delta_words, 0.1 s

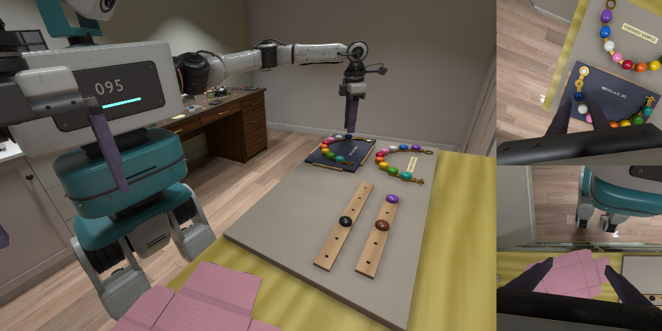R -260 168 250, 0 100 0, 72 0 69, 128. L 349 323 843, 0 100 0, -13 0 -99, 38. Base. Camera 1221, -5 47 88, 99 10 0

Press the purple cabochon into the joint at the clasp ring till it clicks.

R right 0 L left 2 up 6 near 24 cw 1 B500500500
